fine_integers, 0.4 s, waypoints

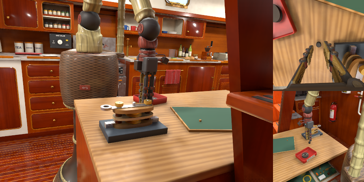R 528 296 58, 0 0 -100, 95 31 0, 34. Base. Camera 1246 190 285, -96 10 -25, 9 99 6
52753,29585,5752,-18404,-25449,15,3377,0,0,0

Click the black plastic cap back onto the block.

52824,29560,2186,-18439,-25497,26,3377,9,-1,0
